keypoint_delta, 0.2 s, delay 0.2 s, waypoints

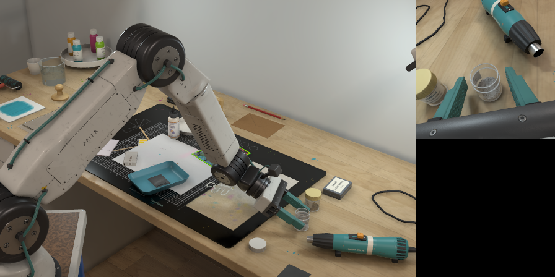R 246 951 1277, 82 50 -28, -33 0 -94, 58. Camera 981, 0 49 87, 100 -1 0

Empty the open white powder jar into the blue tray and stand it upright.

R504505498491499476508499525
